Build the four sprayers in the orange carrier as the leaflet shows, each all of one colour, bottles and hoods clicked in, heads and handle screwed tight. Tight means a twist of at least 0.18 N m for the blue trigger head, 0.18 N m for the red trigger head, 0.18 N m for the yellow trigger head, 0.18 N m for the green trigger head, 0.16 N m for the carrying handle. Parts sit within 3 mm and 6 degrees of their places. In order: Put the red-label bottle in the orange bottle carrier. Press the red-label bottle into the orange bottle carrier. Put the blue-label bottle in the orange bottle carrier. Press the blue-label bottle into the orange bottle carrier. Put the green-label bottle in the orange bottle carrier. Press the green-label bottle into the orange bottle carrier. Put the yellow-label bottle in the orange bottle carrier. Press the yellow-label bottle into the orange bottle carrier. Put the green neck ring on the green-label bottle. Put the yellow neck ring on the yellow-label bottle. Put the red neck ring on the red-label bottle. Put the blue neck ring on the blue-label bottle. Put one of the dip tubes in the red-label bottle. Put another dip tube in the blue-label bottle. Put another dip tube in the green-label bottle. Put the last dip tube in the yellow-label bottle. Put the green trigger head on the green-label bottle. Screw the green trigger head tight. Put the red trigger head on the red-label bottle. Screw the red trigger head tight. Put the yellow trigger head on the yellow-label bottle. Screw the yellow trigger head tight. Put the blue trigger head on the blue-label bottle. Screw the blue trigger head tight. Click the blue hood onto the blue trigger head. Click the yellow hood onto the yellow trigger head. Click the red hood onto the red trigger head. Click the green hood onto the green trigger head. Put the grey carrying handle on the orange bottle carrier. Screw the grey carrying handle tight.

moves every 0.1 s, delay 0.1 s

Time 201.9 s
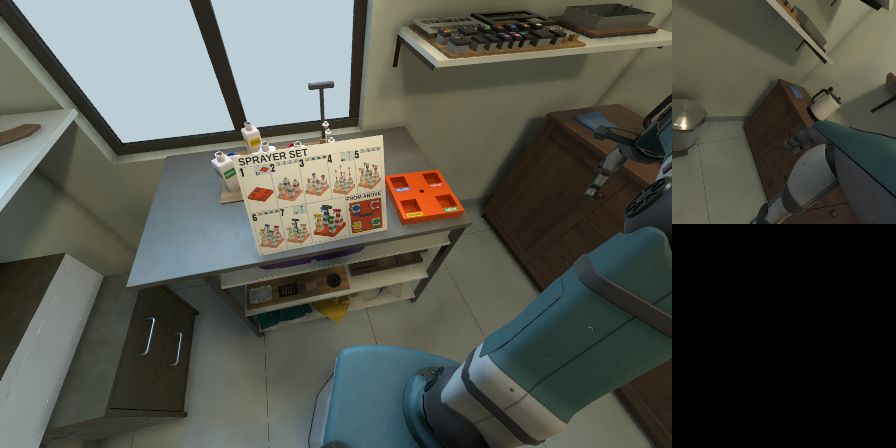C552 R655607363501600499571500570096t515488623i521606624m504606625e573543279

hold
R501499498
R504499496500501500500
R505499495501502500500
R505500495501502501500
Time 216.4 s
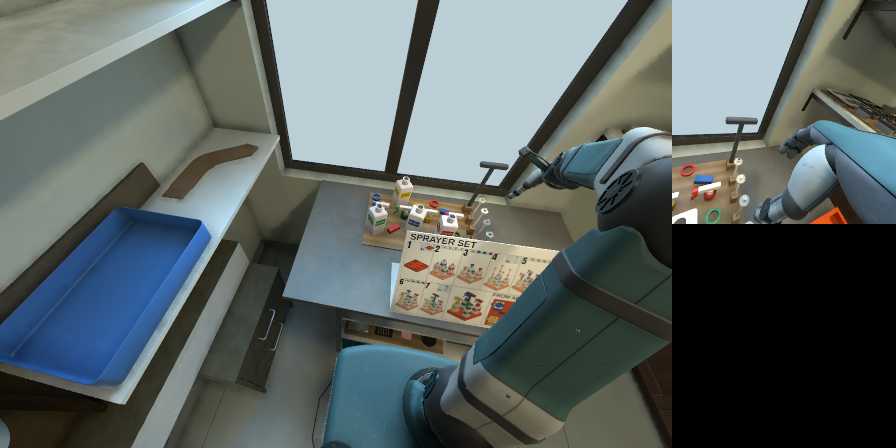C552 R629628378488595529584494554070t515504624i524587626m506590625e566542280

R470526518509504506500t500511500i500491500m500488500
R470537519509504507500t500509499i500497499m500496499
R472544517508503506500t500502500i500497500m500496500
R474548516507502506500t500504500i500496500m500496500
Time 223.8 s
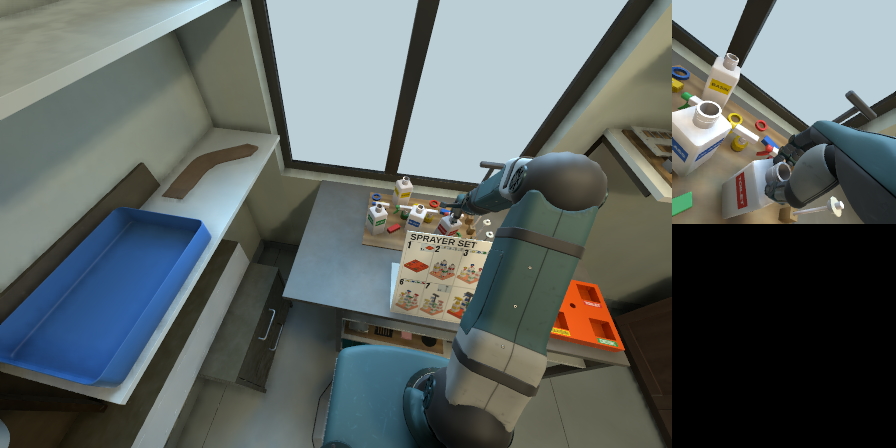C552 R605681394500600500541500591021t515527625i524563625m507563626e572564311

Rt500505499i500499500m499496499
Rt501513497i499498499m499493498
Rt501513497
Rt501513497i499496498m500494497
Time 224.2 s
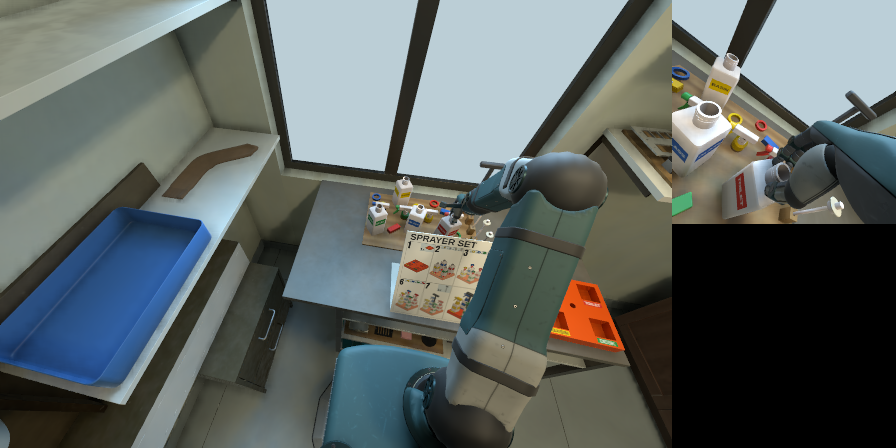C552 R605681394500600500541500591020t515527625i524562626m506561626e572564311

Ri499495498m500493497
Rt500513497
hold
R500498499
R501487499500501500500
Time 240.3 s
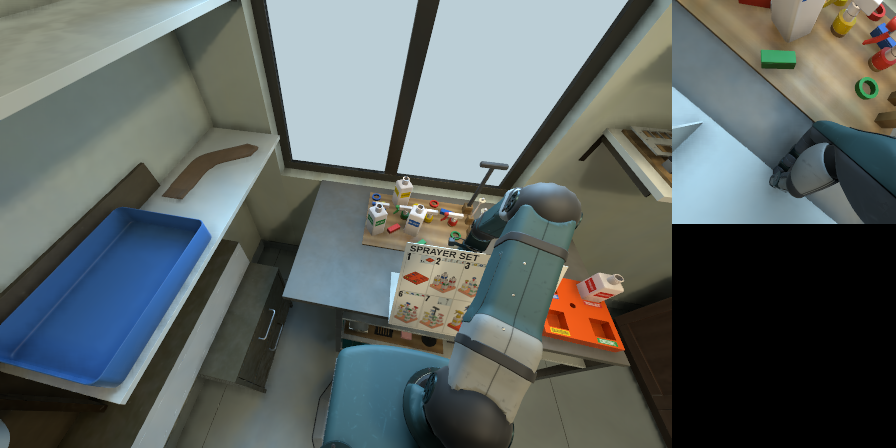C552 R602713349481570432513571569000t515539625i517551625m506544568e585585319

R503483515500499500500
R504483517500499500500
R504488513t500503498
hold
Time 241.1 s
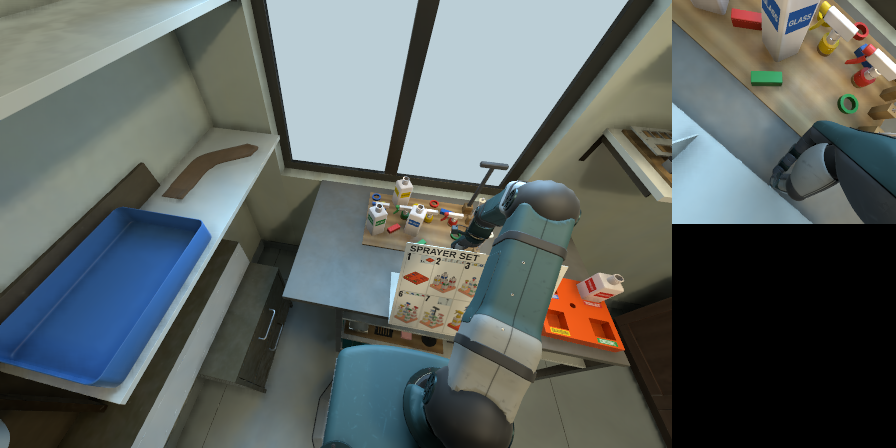C552 R603706356482570431512571570000t515539624i517550625m506544568e584584319

R498475503502498499500
R497479505502498499500
R497482507503497499500
R496482508504496498500
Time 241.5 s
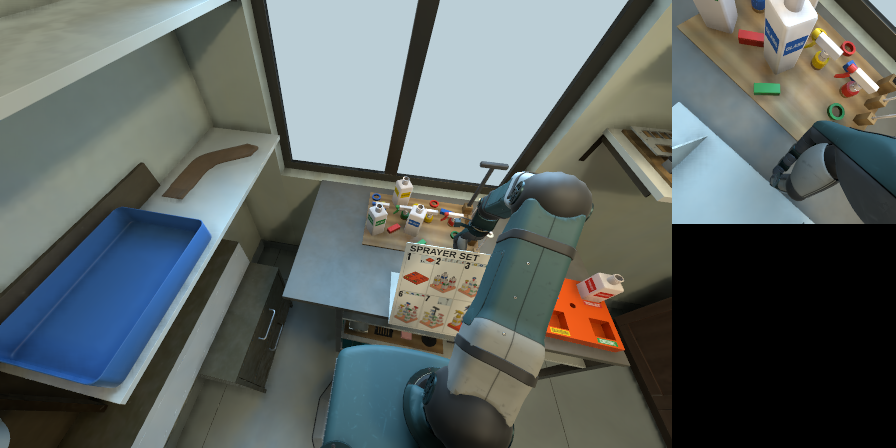C552 R603696358484573433511569572000t515539624i517550625m506544568e581577317

R493475512506494497500
R490467518509492496500
R488461522512490494500
R487461524513488494500
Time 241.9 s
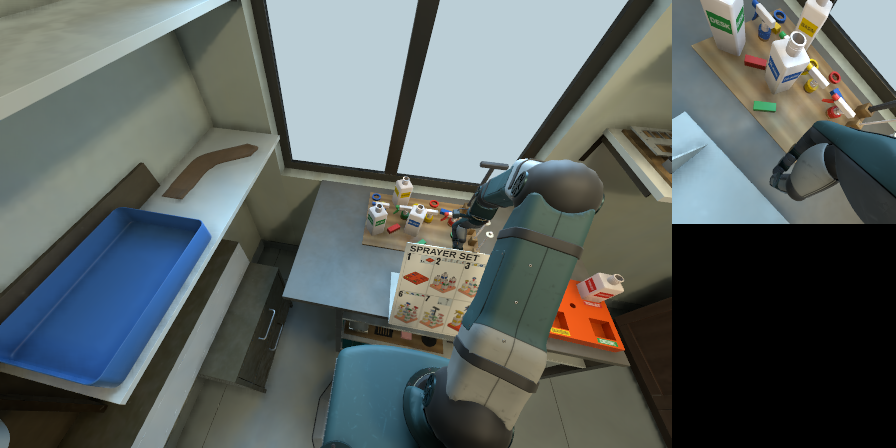C552 R600685364495580440507560580000t515539624i517550625m506544568e576569313

R487464524513488494500
R487469524512489494500
R487477523512490494500
R488485520511491494500
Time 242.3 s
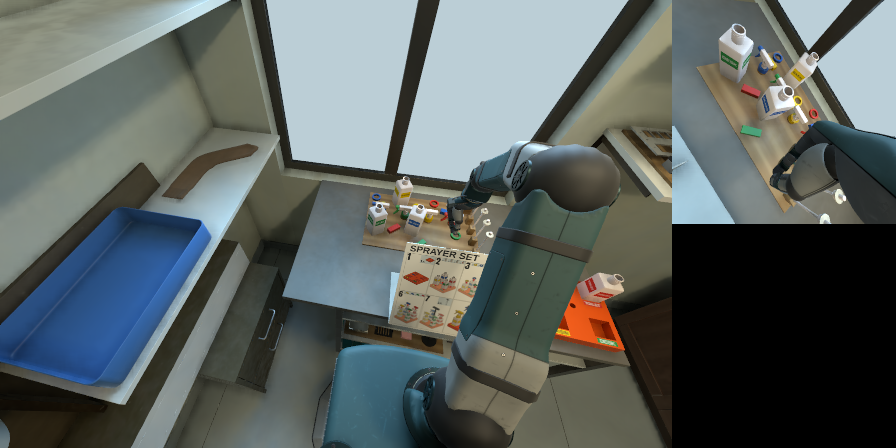C552 R595671375512589457498544590000t515539624i517550625m506544568e568558307

R491492515508493496500
R494497511506495497500
R494499512506495497500
R491497516508493496500
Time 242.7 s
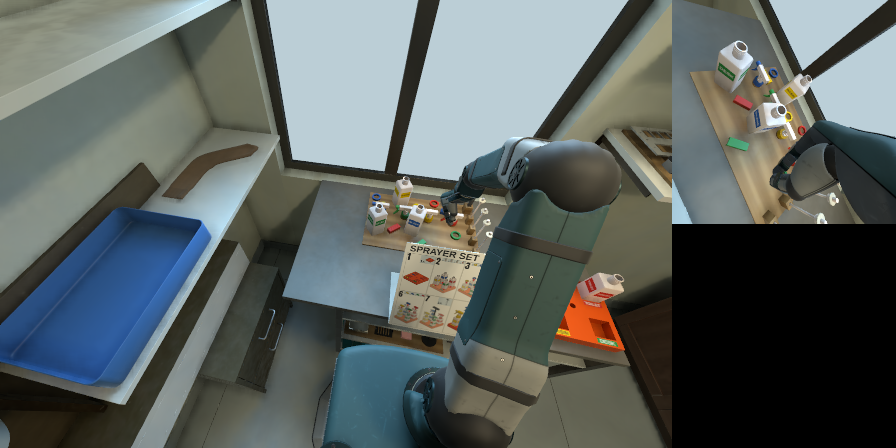C552 R592668382521593469491533594000t515539624i517550625m506544568e564555305

R489494520511492494500
R487490523513491493500
R486486525514490492500
R486482525514490492500
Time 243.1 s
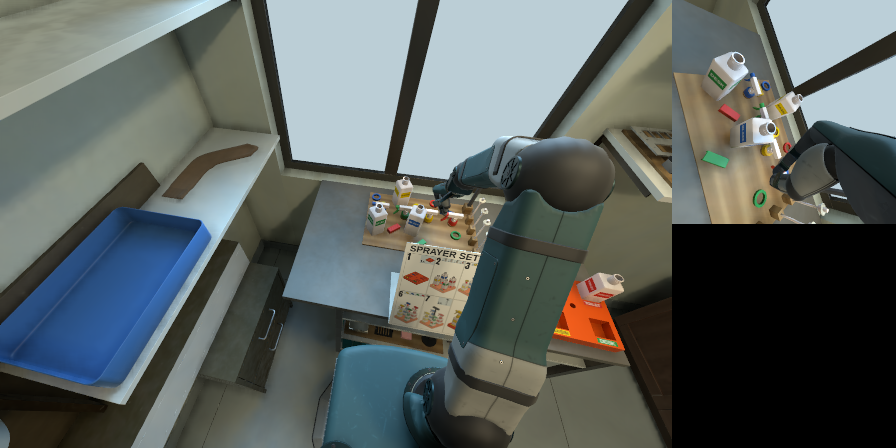C552 R588665391532594487481519596000t515539624i517550625m506544568e561554305

R486480524514491492500
R487479523513492493500
R490483519510493494500
R493489513507495496500
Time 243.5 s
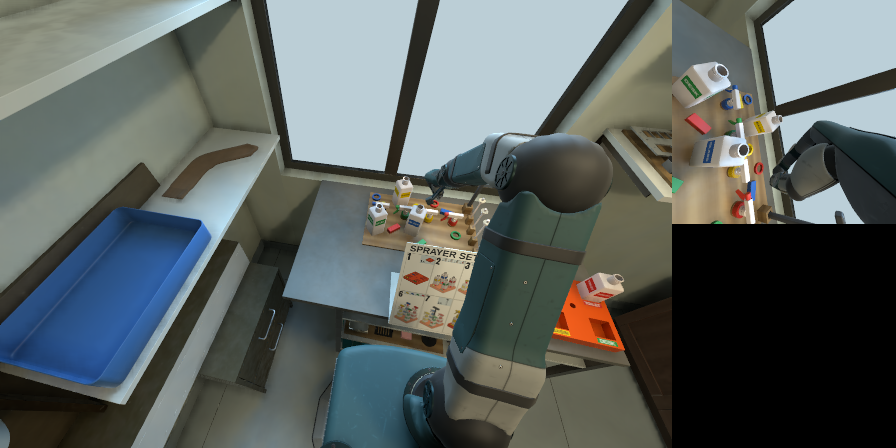C552 R583656402542590510470504595000t515539624i517550625m506544568e558552303

R496495506504498498500
hold
hold
R500500500
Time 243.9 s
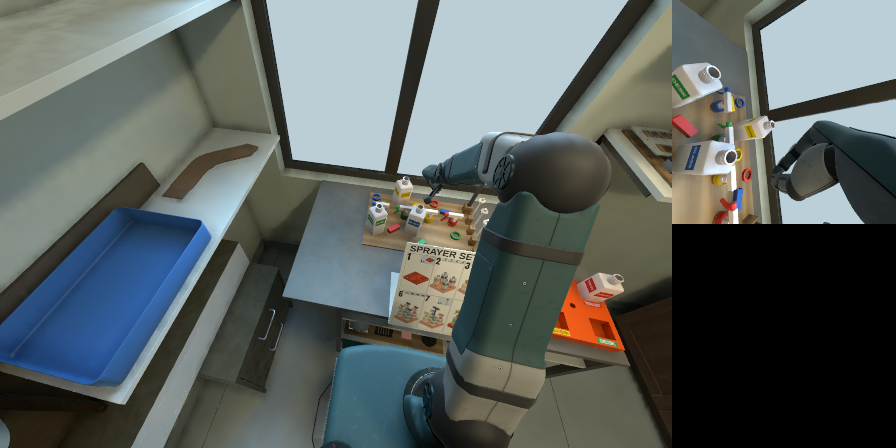C552 R582654405544588515467500594000t515539624i517550625m506544568e556552303

Ri500498499
Rt500498501i500506502m500499504
Rt500485503i500522504m499500521
Rt500465503i501539502m498526548
Rt501459500i504544498m500551550
Rt501467497i505530496m501559530
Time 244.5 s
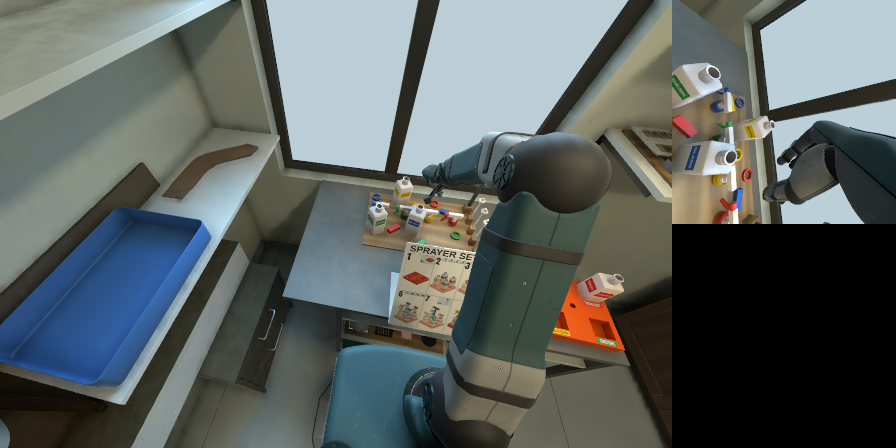C552 R582654405544588515467500594037t515515627i518580629m505554608e556552303

Rt500479496i505515497
Ri504510497m501517499
Rt500496499i502508498m500506500
Rt500499500m500503500
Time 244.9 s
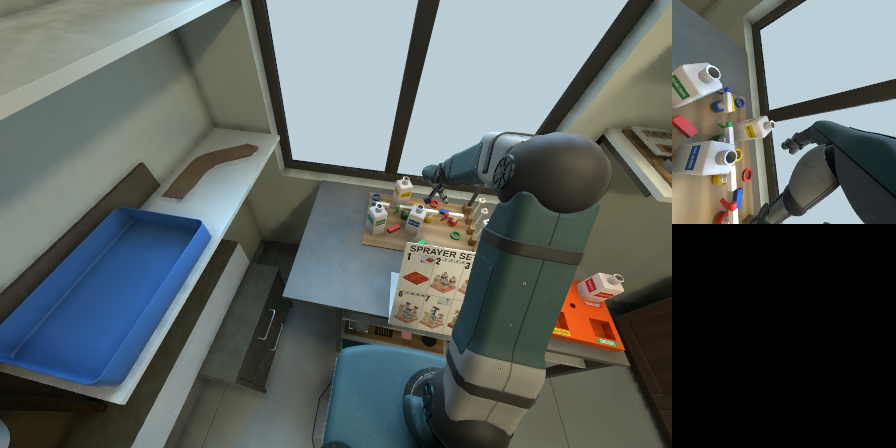C552 R582654405544588515467500594096t515488623i523602626m506604625e556552303

hold
R498505501
R495512501500499500500t500503501i500496501m500496500
R492515501500498500500t500515501i500485501m500488500
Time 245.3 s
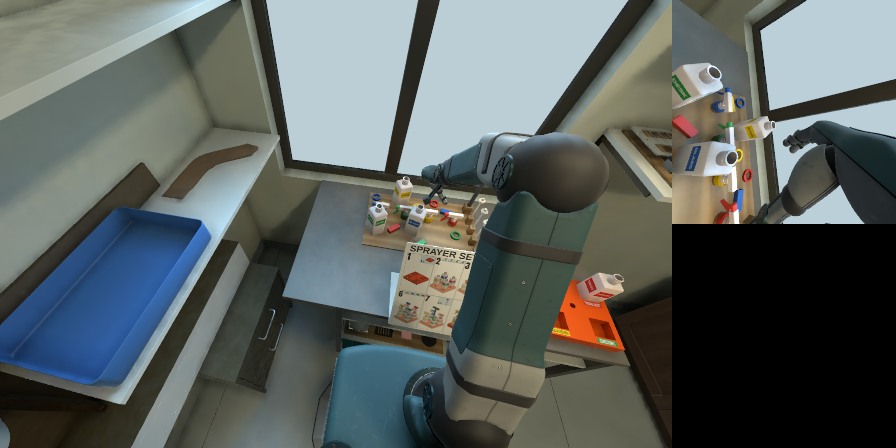C552 R582656405544588516467500594096t515488623i524606624m506606625e556552303

R491512501t500515501i500485501m500488500
R492512502500499500500t500512500i500489500m500488500
R493516502500499500500t500510500i500489500m500488500
R494516502500499500500t500513500i500489500m500488500
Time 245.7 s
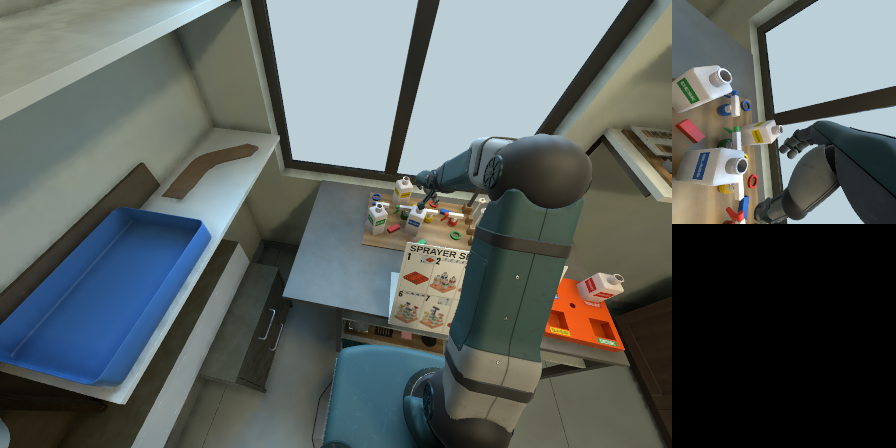C552 R578662405544588516465500594071t515504624i524589626m506591625e556554306

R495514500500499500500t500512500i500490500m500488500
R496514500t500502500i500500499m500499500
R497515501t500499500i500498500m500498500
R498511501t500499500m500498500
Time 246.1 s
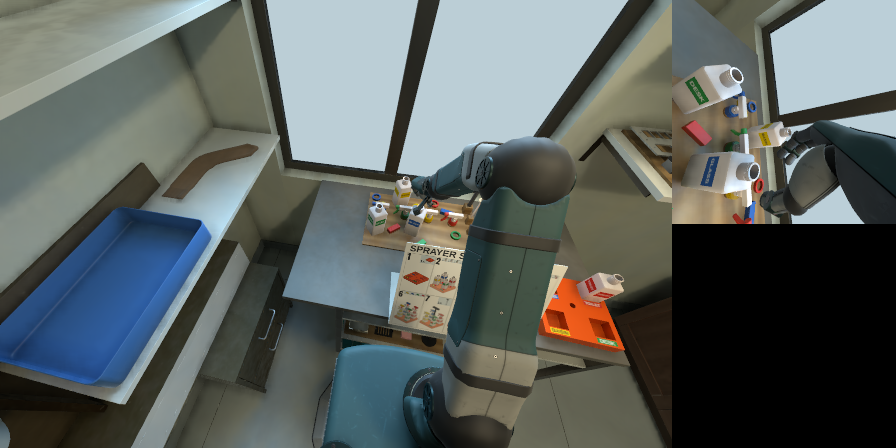C552 R577668406543588517464500593052t515514625i524580625m506581625e556557310

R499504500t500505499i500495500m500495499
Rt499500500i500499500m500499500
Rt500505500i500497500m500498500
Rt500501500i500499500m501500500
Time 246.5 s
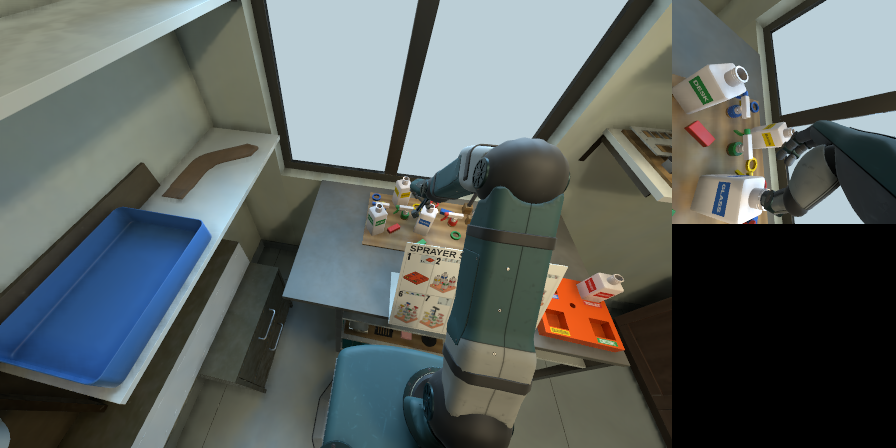C552 R576670406543589517464500593047t515515624i524576625m506578625e556558311

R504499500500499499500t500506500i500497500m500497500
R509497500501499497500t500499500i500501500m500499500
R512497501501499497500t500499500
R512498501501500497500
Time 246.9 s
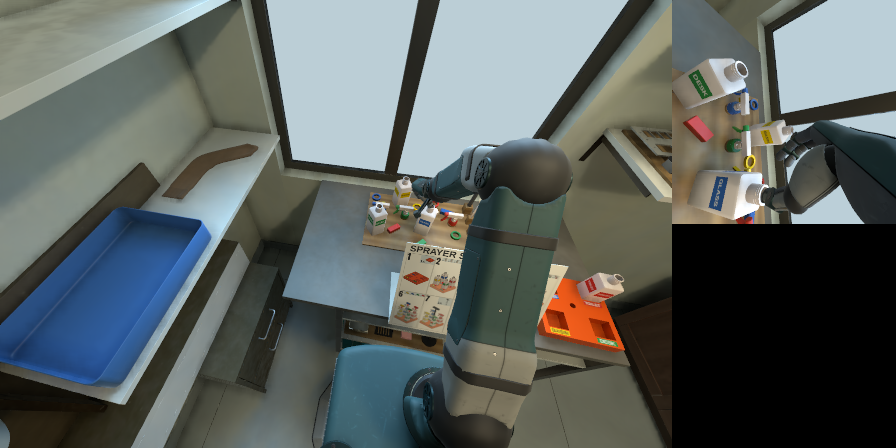C552 R579669406545587518463500593042t515519624i524575625m506576625e556558311

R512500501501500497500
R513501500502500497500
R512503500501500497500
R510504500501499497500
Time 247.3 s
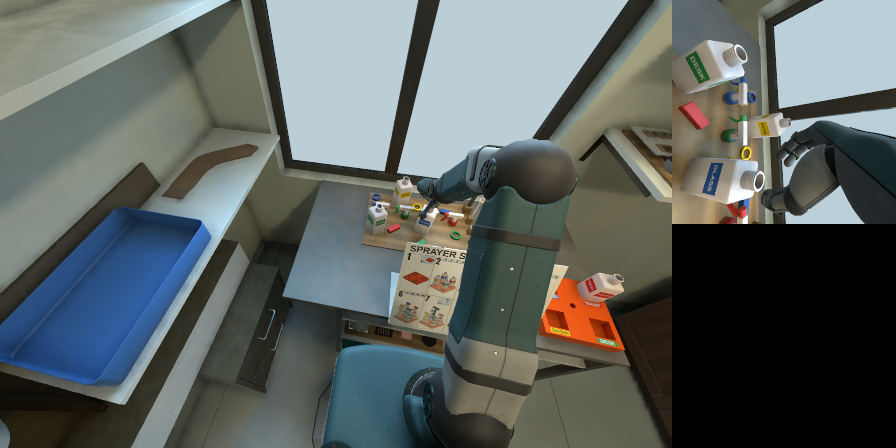C552 R584669406549585520463500593044t515517624i524576625m506576625e558559311

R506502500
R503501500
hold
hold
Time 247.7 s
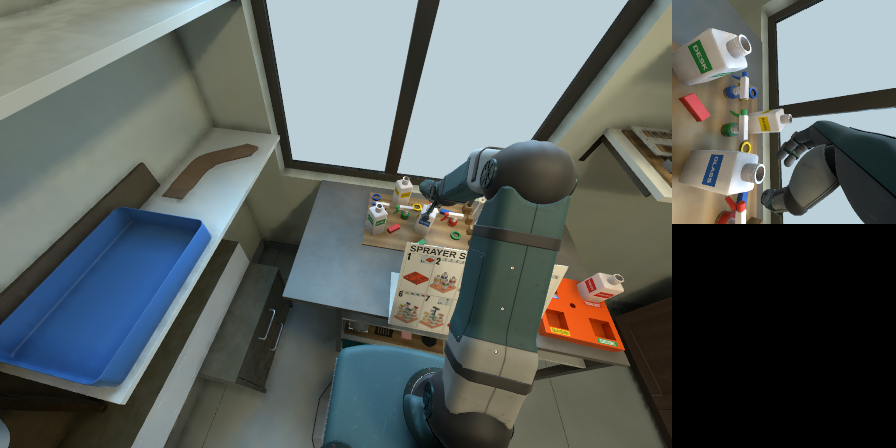C552 R586670406551584521462500592044t515517624i524576625m506576625e559560312

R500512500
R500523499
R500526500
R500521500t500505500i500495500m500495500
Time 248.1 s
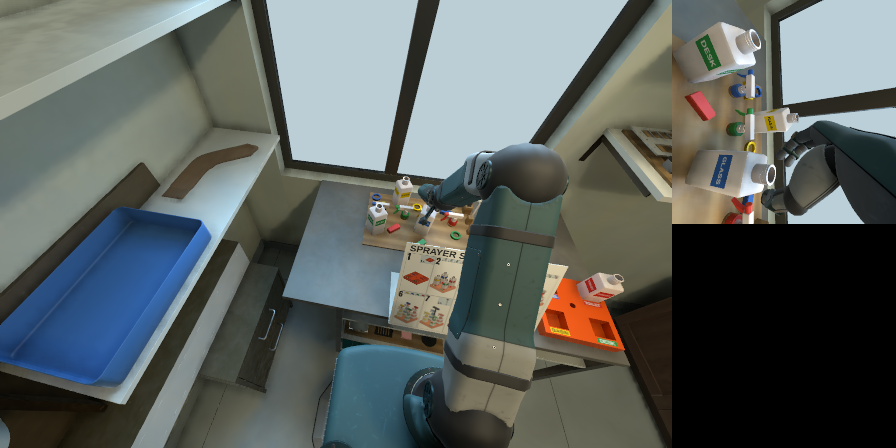C552 R586676406550584521462500592044t515517624i524576625m506576625e560562314

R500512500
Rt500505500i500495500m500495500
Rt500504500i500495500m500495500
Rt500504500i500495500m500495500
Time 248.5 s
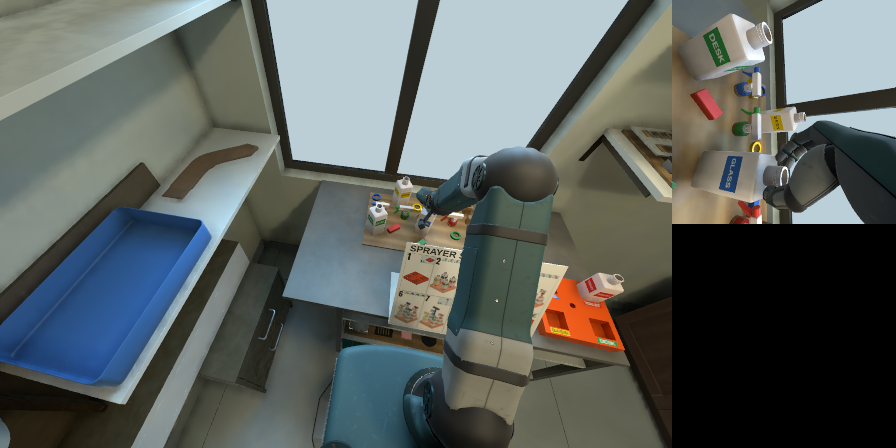C552 R586680407551584521462500592034t515522624i523572626m506571625e561565317

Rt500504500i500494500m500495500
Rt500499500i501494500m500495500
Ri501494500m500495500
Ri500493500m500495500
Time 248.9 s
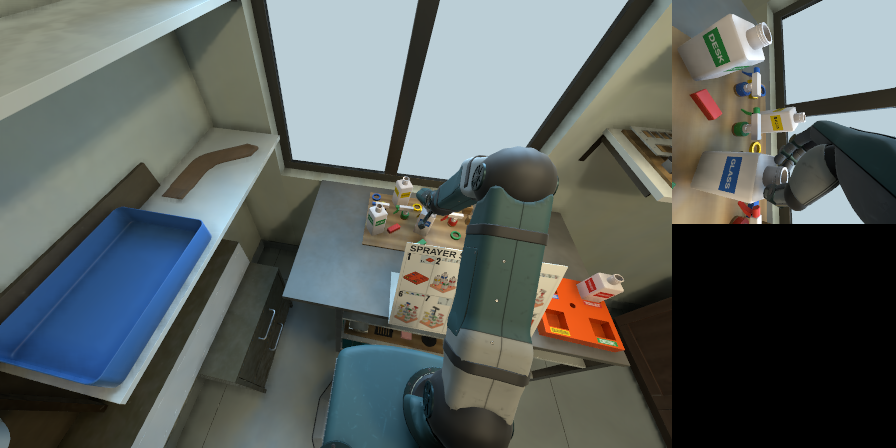C552 R586680407550584521462499592028t515523625i524567626m506564625e560565317

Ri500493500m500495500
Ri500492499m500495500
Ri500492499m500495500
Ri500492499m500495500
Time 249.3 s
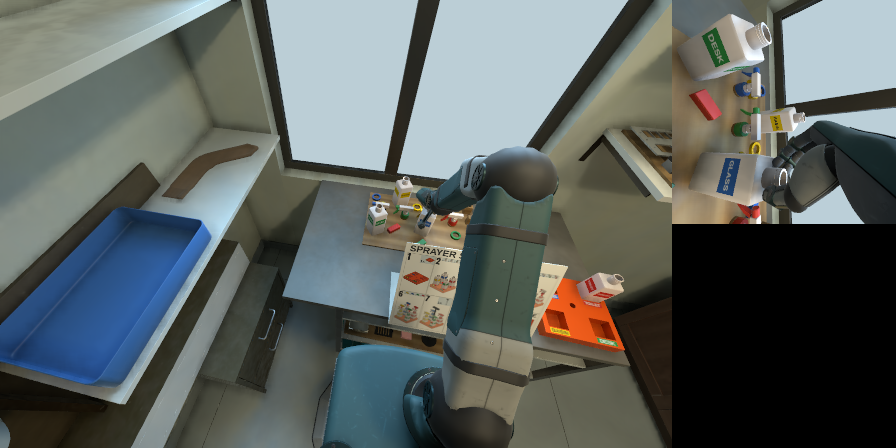C552 R586680407550584521462499592024t515521625i524561626m506558625e560565317

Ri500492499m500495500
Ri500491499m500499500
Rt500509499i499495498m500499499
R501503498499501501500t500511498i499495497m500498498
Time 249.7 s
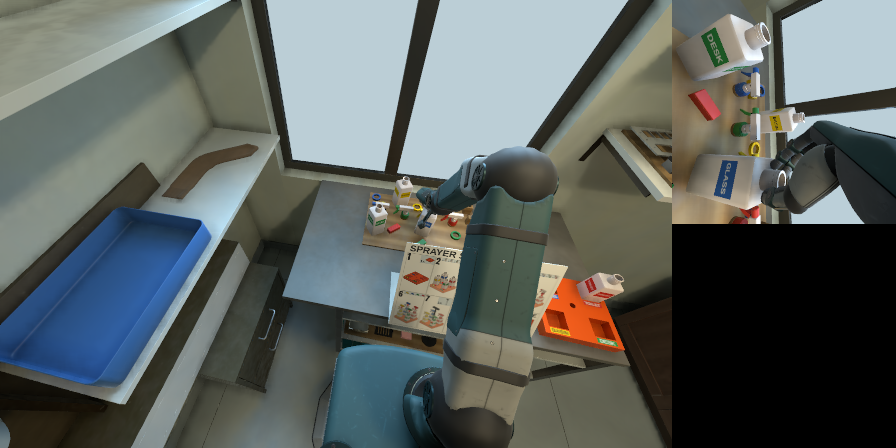C552 R586680407550584522462499592023t516518625i525557627m506554626e560565317

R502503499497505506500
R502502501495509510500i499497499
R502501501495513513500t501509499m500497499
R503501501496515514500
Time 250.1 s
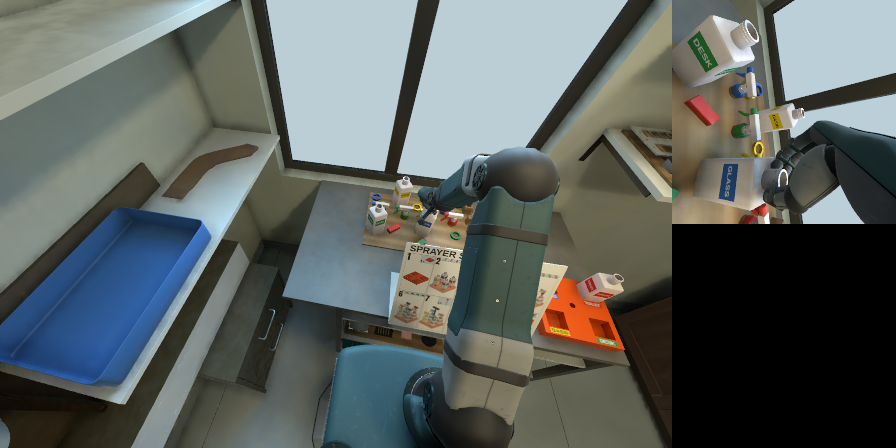C552 R586680407543589514471500596020t514521624i524556625m507555625e561566317

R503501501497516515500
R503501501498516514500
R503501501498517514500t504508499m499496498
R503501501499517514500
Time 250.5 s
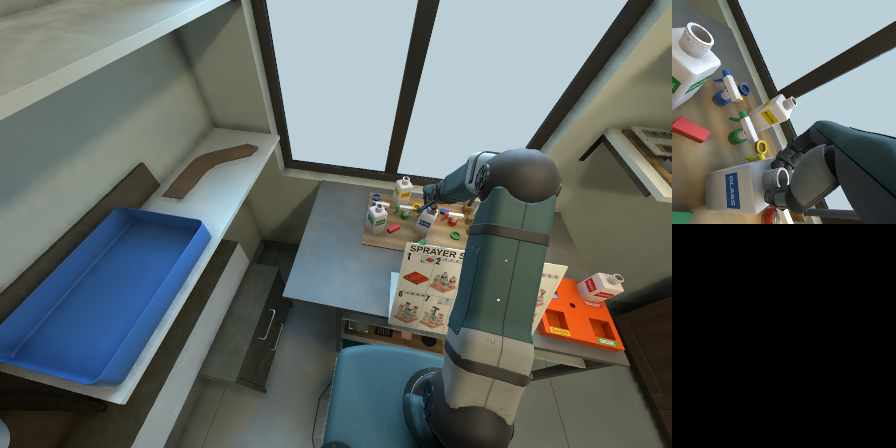C552 R586680407526597502493499600020t512521625i524556626m507555625e562566317

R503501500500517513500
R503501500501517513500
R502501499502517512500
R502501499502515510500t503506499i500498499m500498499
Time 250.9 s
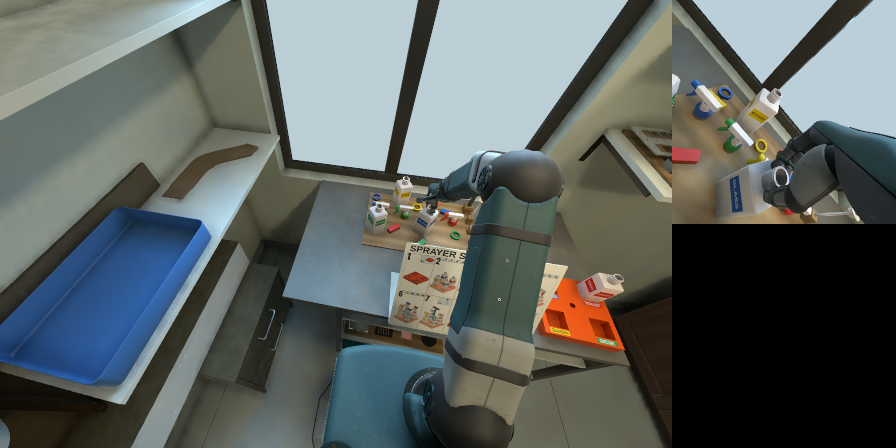C552 R587680407508600499518500598020t514521625i524556626m506554625e564567317

R501501499502509506500t501502500i500499500m500499500
Rt499499500i500501500m500501500
Rt499496500i499503500m500503500
Rt500495500i500505500m500505500
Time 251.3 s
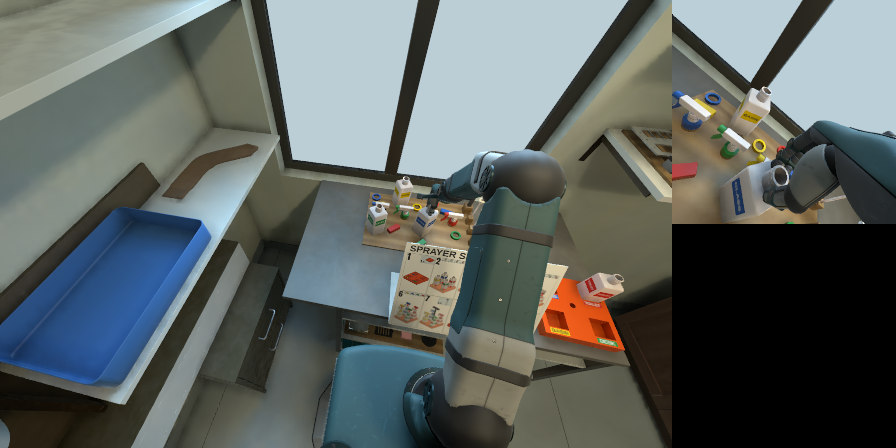C552 R587680407500600500528500596022t514520625i524557626m506555625e564567317

Rt501493499i500515499m500517500
Rt501500499i500512499m500514500
Rt501505500
Rt500507500i500502500
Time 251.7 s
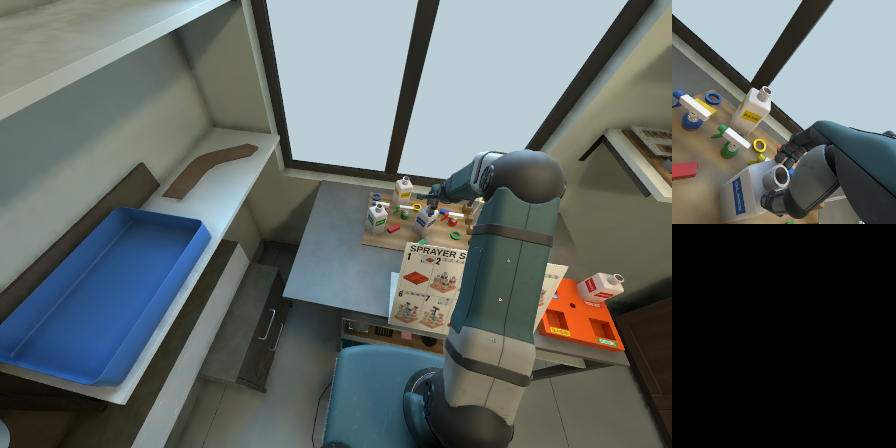C552 R587681407500600500528500596040t515516624i524570625m506570625e564567317

hold
hold
Rt500501500
R500494500
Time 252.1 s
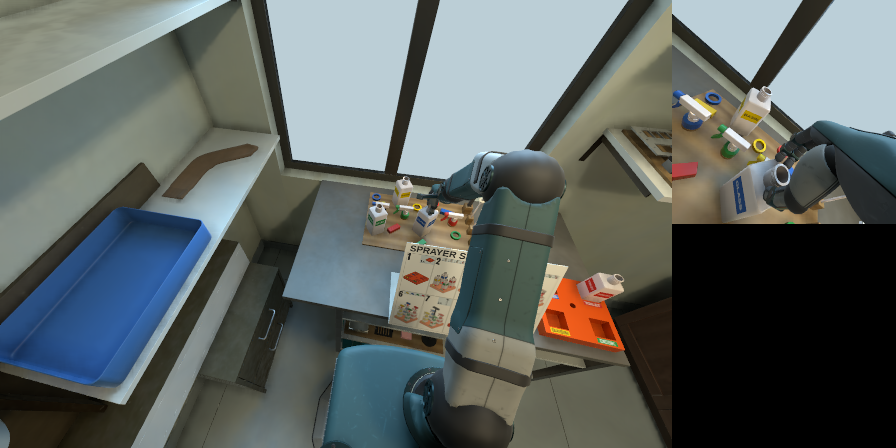C552 R587681407500600500528500596035t515522624i524571625m506571625e564567317

R500484500
R499482499499495497500t500496500i500505500m500505500
R497488498498488492500
R497497498498486490500
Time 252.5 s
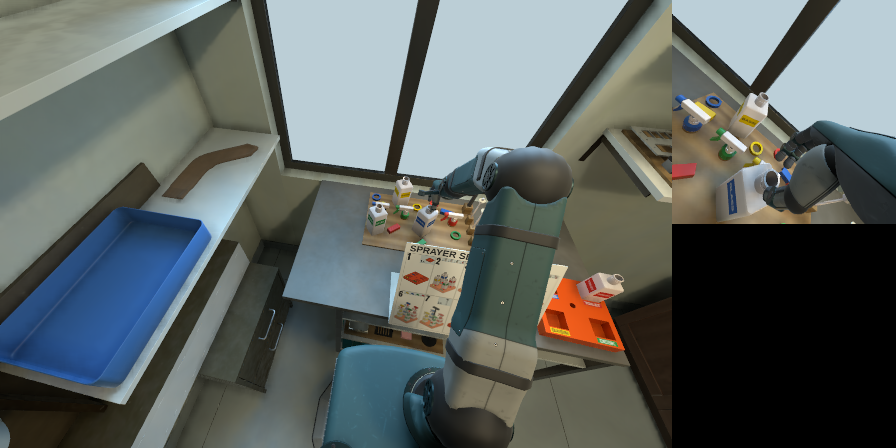C552 R587675406504600500523499597040t515520624i524574625m506574625e563564315

R497504498498489492500
R498510498499493495500
R499515499
R500514500t500506500i500495500m500496500
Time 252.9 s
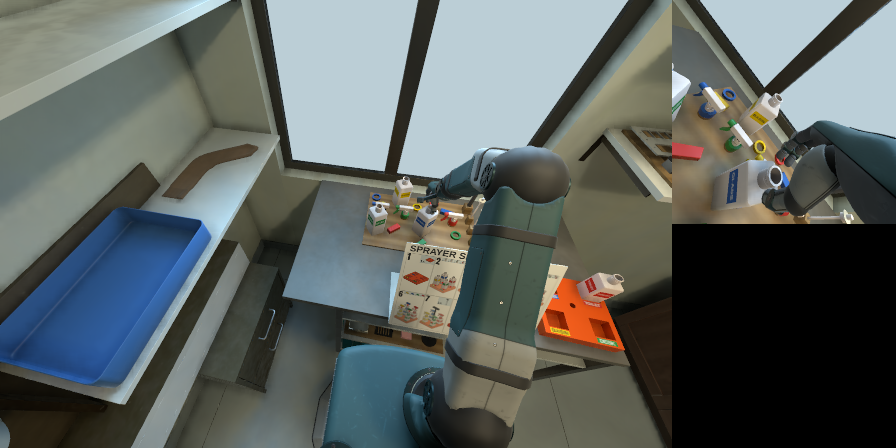C552 R586678405514599499509500600044t515518624i524576625m506576625e563564315

hold
Ri500495500m500496500
Rt500504500i500495500m500496500
Ri500495500m500496500
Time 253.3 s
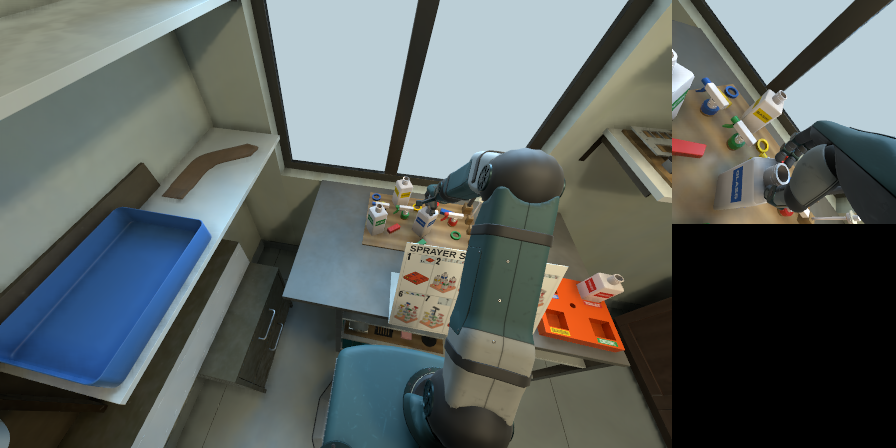C552 R586680406514599499509500600033t515524624i524571625m506572625e563566316

Rt500503500i500495500m500496500
Rt500504500i500495500m500496500
Ri500495500m500496500
Rt500504500i500495500m500496500
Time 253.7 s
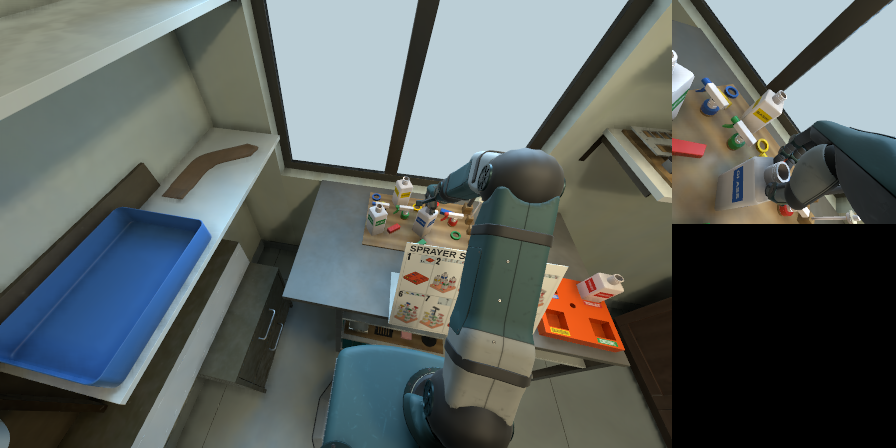C552 R586680406514599499509500600024t515527624i524565625m506567625e563566316

Rt500499500i500500499m500496501
Ri500501500m500496501
Rm500495500
Rm500494500
